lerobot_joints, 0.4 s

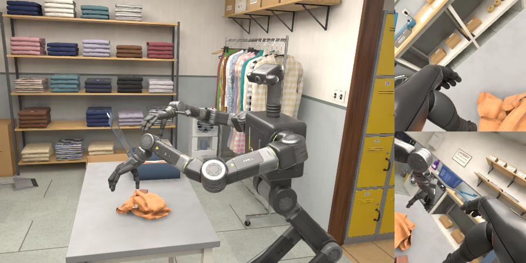R joints 64 74 -46 111 97 -36 -10, 517 -251 282, 43 37 -82, 63 53 57, 96, tips 15 -12 123, 21 106 124, 4 106 125, -13 107 122, -28 104 102. L joints 75 4 -58 61 34 -78 41, 658 0 124, 0 0 -100, -100 10 0, 83, tips 14 2 124, 21 -96 125, 4 -96 125, -12 -96 122, -28 -96 107. Torso joints 276. Base. Camera 683 1308 713, -23 -94 -26, -97 23 4
{"right_j1.pos": 63.5, "right_j2.pos": 73.5, "right_j3.pos": -45.8, "right_j4.pos": 111.3, "right_j5.pos": 97.3, "right_j6.pos": -36.3, "right_j7.pos": -9.6, "right_grip.pos": 100, "right_thumb_x.pos": 15.0, "right_thumb_y.pos": -12.1, "right_thumb_z.pos": 123.1, "right_index_x.pos": 21.1, "right_index_y.pos": 105.7, "right_index_z.pos": 124.2, "right_middle_x.pos": 4.0, "right_middle_y.pos": 106.3, "right_middle_z.pos": 125.3, "right_ring_x.pos": -12.5, "right_ring_y.pos": 106.7, "right_ring_z.pos": 121.6, "right_little_x.pos": -28.2, "right_little_y.pos": 104.4, "right_little_z.pos": 102.2, "left_j1.pos": 75.5, "left_j2.pos": 4.3, "left_j3.pos": -58.2, "left_j4.pos": 61.1, "left_j5.pos": 34.5, "left_j6.pos": -77.7, "left_j7.pos": 40.8, "left_grip.pos": 87, "left_thumb_x.pos": 14.5, "left_thumb_y.pos": 2.4, "left_thumb_z.pos": 124.4, "left_index_x.pos": 21.0, "left_index_y.pos": -96.1, "left_index_z.pos": 125.2, "left_middle_x.pos": 4.1, "left_middle_y.pos": -95.7, "left_middle_z.pos": 125.3, "left_ring_x.pos": -12.4, "left_ring_y.pos": -96.3, "left_ring_z.pos": 121.6, "left_little_x.pos": -27.9, "left_little_y.pos": -96.2, "left_little_z.pos": 106.5, "t1.pos": 276.3, "forward.pos": 0.0, "left.pos": 0.0, "turn_left.pos": 0.0}

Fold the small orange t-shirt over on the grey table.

{"right_j1.pos": 63.5, "right_j2.pos": 73.5, "right_j3.pos": -45.8, "right_j4.pos": 111.2, "right_j5.pos": 97.4, "right_j6.pos": -36.3, "right_j7.pos": -9.6, "right_grip.pos": 100, "right_thumb_x.pos": 14.9, "right_thumb_y.pos": -12.0, "right_thumb_z.pos": 123.1, "right_index_x.pos": 21.1, "right_index_y.pos": 105.6, "right_index_z.pos": 124.3, "right_middle_x.pos": 3.9, "right_middle_y.pos": 106.3, "right_middle_z.pos": 125.3, "right_ring_x.pos": -12.6, "right_ring_y.pos": 106.7, "right_ring_z.pos": 121.6, "right_little_x.pos": -28.2, "right_little_y.pos": 104.3, "right_little_z.pos": 102.2, "left_j1.pos": 75.8, "left_j2.pos": 1.8, "left_j3.pos": -58.6, "left_j4.pos": 55.8, "left_j5.pos": 33.1, "left_j6.pos": -75.6, "left_j7.pos": 41.7, "left_grip.pos": 69, "left_thumb_x.pos": 15.1, "left_thumb_y.pos": -7.9, "left_thumb_z.pos": 124.4, "left_index_x.pos": 21.0, "left_index_y.pos": -84.7, "left_index_z.pos": 125.2, "left_middle_x.pos": 4.1, "left_middle_y.pos": -85.5, "left_middle_z.pos": 125.3, "left_ring_x.pos": -12.4, "left_ring_y.pos": -86.0, "left_ring_z.pos": 121.6, "left_little_x.pos": -27.8, "left_little_y.pos": -85.6, "left_little_z.pos": 109.3, "t1.pos": 276.3, "forward.pos": 0.0, "left.pos": -0.1, "turn_left.pos": 0.0}
